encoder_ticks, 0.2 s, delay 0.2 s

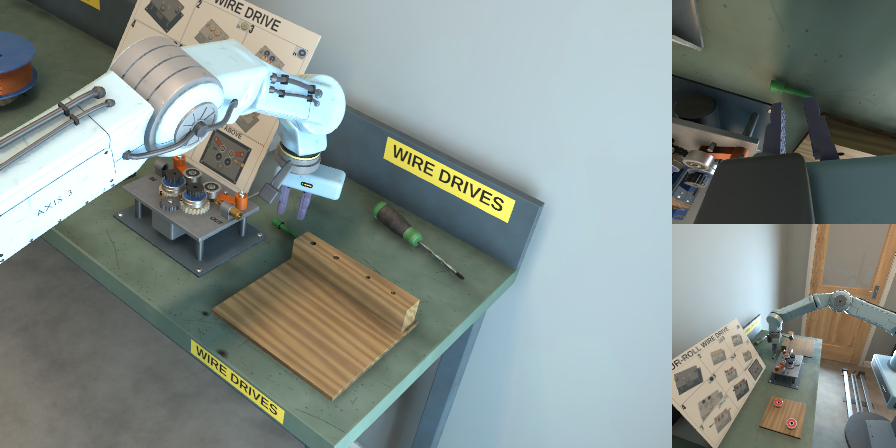R joints 5 67 16 53 -30 73 -44, 747 34 42, -1 10 -99, 49 -87 -9, 21. Torso joints 520. Base. Camera -4 -545 707, 68 44 -59, 62 -78 14
2104,2806,2225,2649,1711,2878,1550,21,520,0,0,2048

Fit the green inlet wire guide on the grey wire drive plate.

2104,2799,2275,2666,1612,2880,1192,21,520,0,0,2048
